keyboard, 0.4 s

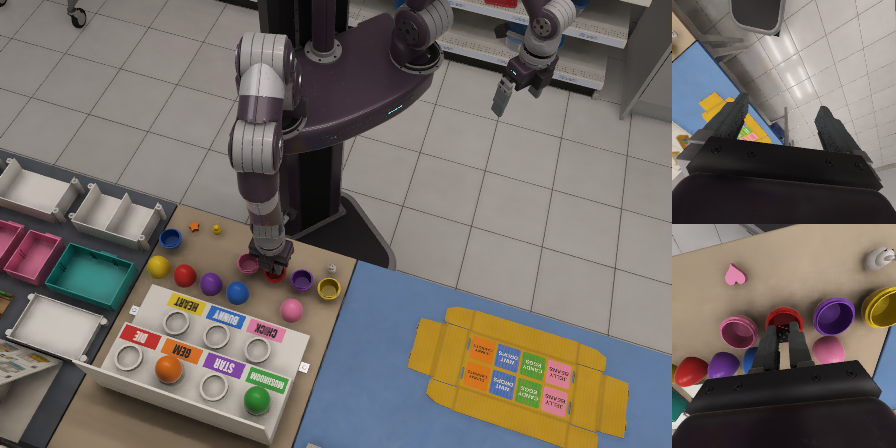R -114 1346 640, 0 100 1, 95 0 -31, 18. L 419 981 872, 0 100 0, 85 0 52, 94. Base. Camera 1405, 3 87 49, 100 -3 0

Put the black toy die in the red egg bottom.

R> f9 z15
